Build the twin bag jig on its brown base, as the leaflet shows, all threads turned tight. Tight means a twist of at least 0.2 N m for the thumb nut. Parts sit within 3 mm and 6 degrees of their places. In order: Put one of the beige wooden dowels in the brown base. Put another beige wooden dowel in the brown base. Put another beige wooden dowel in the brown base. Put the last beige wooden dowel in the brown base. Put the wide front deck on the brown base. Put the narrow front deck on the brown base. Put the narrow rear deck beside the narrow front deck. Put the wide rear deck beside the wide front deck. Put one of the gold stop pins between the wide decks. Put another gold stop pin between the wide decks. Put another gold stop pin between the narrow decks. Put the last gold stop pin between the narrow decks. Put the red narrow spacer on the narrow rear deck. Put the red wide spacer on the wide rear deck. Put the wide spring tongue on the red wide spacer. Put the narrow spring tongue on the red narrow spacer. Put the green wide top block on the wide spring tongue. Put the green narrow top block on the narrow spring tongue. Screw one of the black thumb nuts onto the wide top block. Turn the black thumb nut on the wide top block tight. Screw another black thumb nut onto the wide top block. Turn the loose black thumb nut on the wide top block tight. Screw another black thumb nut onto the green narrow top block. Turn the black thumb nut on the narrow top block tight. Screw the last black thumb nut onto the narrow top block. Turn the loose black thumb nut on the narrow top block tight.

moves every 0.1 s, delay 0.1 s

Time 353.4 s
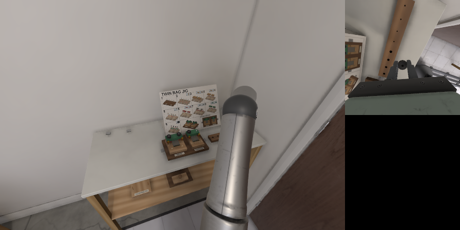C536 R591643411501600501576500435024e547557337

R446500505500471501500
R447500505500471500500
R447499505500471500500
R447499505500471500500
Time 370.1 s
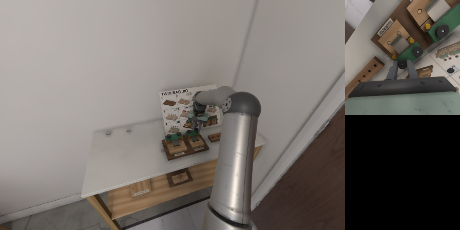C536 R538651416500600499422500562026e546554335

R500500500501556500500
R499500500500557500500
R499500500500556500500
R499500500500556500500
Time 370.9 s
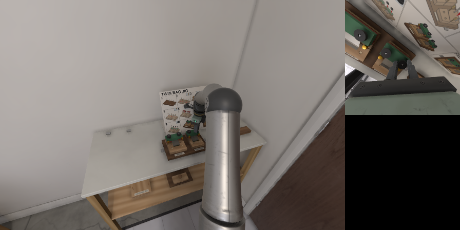C536 R538651416500600501567500574026e532552335

R500500500500556500500
R500500501500557500500
R500500501500557500500
R500500501500556500500
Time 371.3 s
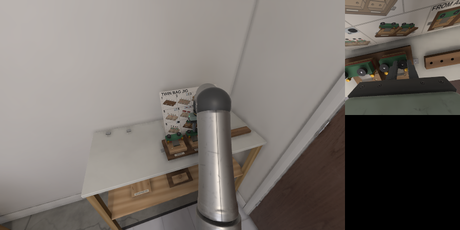C536 R538651416500600501599500484026e525552336

R500500501500556500500
R500500500500556500500
R500500500500556500500
R500500500500556500500
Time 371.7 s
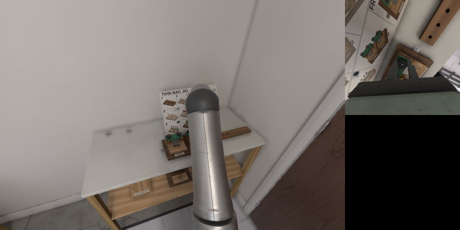C536 R538651416500600500552500415026e518553337

R500500500500556500500
R500500500500556500500
R500500500500557500500
R500500500500556499500
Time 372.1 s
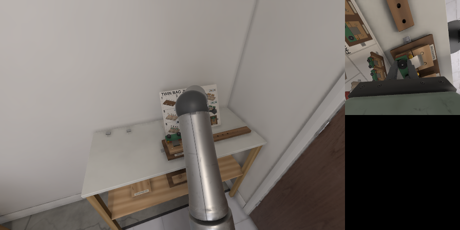C536 R538651416500600500468500405026e511556338

R500500500500556499500
R500500500500556500500
R500500500500556500500
R500500500500556500500
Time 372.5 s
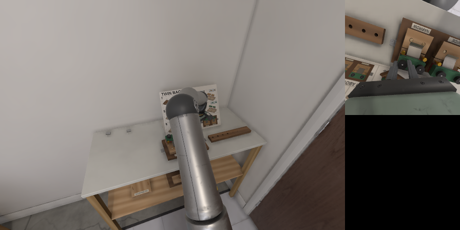C536 R538651416500600500407500463026e504560339

R500500500500543500500
R500500500500520500500
R500500500500505500500
hold
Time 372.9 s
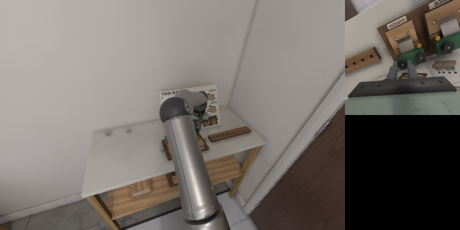C536 R538651416500600500400500502026e501562340

hold
R500500500500500500510
R500500500500500500509
hold
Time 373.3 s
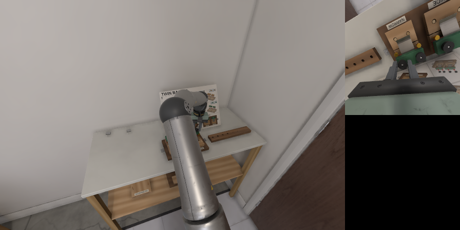C536 R538651416500600500400500503035e501562340

hold
R500500500500487500500
R500500500500464500500
R501500500500449500500
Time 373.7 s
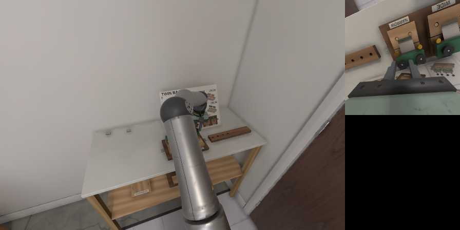C536 R538651416500600500403500477035e503560339

R500500500500444500500
R500500500500443500500
R500500499500443500500e512493497
R500500500500444500500
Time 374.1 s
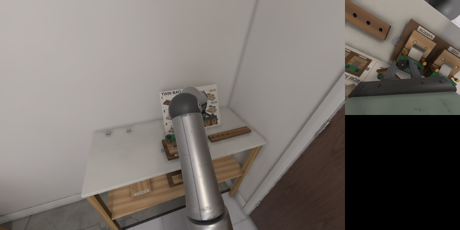C536 R538651416500600500456500410035e509557338

R499500500500444500500
R501500500500444500500
R500500500500444500500
R500500500500444500500
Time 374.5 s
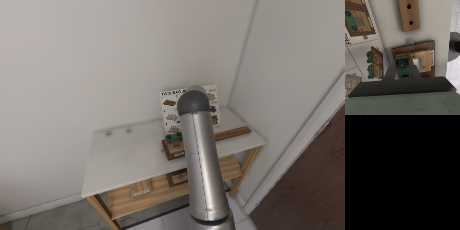C536 R538651416501600501540500408035e516554337

R500499500500444500500
R500500500500444500500
R500500501500444500500
R500500500500443500500
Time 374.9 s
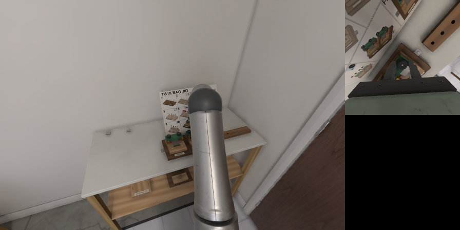C536 R538651416500600501598500482035e524552336

R500500500500444500500
R500500500499444500500
R500500500500444500500
R500500500500444500500
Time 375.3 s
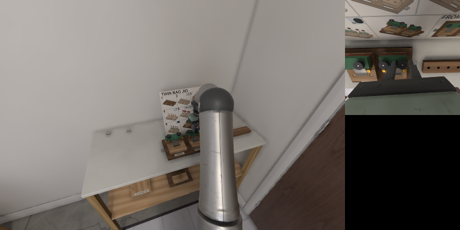C536 R538651416500600501583500556035e531552335

R500500499500444500500
R500501500500444500500
R500500500500444500500
R500500500500444500500
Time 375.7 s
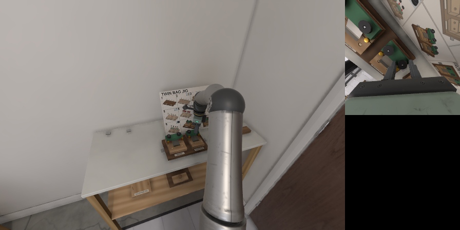C536 R538651416499600500511500599035e539552335

R500500500500444500500
R500500500500444500500
R500500500500444500500
R500500500500444500500
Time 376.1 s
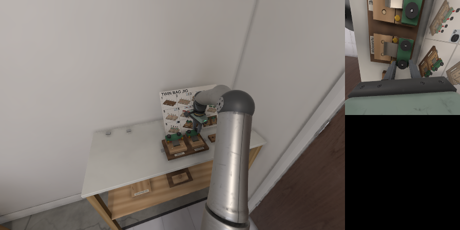C536 R538651416500600500431500573035e545554335

R500500500500444500500
R500500500500457500500
R500500500500480500500
R499500500500495501487
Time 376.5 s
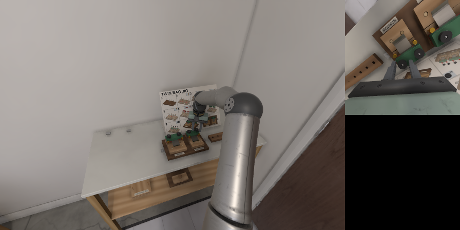C536 R538651416500600500402501520035e550556335

hold
hold
hold
R500500500500513500500
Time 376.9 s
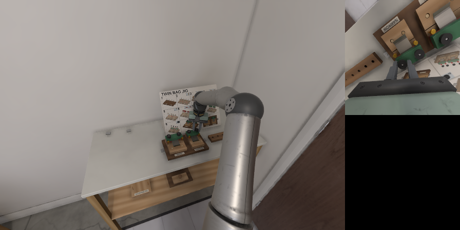C536 R538651416500600500402500519025e551556335

R500501500500537500495
R500501500500552500500
R500501500500555500500
R500501500500556499500
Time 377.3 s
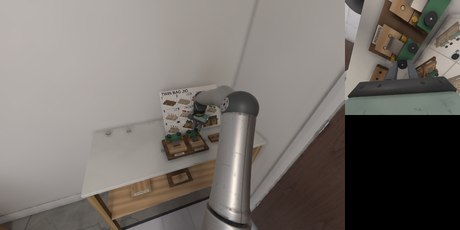C536 R538651416499600500437499578025e545554335

R500501500500556499500
R499501500500556500500
R499501500500556500500
R500501500500556500500
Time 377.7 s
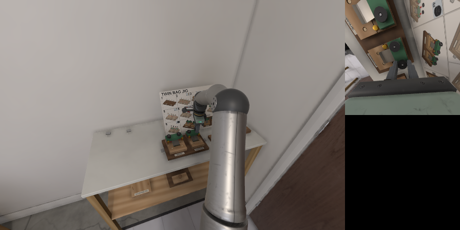C536 R538651416500600501529499596025e538552335

R500501500500556500500
R500501500500557500500
R500501500500557500500
R500501500500556500500
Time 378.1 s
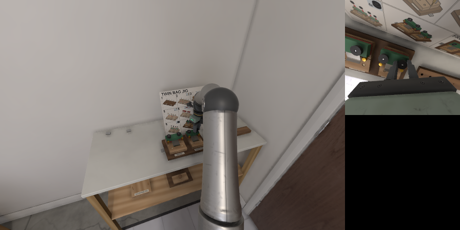C536 R538651416500600501592500538025e531552335

R500501500500556500500
R500501500500556500500
R500501501500556500500
R500501500500556500500
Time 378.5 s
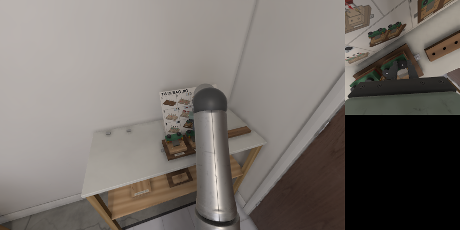C536 R538651416500600500589500454025e523552336

R500501500500556500500
R500501500500556500500
R500501500500556500500
R500501500500556500500
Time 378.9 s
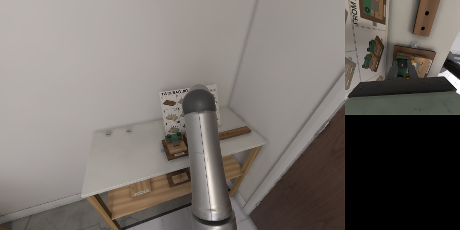C536 R538651416500600500533500405025e516554337

R500501500500556500500
R500501500500556500500
R500500500500556500500
R500500500500557499500e480509503
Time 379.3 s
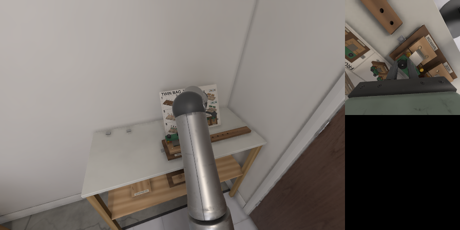C536 R538651416500600500448500414025e510557338

R500500500500556499500
R500501500500556500500
R500501500500557500500
R500500500500543500500
